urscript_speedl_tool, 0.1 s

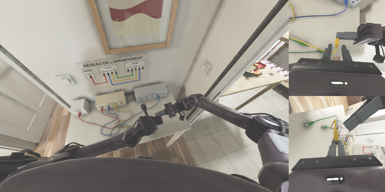R 87 611 306, -91 37 -18, -40 -91 11, 7. L 68 571 255, 28 82 49, 91 -39 12, 30. Base. Head 5 52. Camera 739, 0 79 61, 100 0 0

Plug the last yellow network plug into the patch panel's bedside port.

speedl(in_tool([0.000, 0.000, 0.000, 0.00, 0.00, 0.00]), a=5) # right
rq_move(255) # right
speedl(in_tool([0.002, 0.003, 0.085, -0.01, -0.02, 0.03]), a=5) # left
rq_move(186) # left
set_base([0.000, 0.000, 0.00])
set_head([0.00, 0.00])
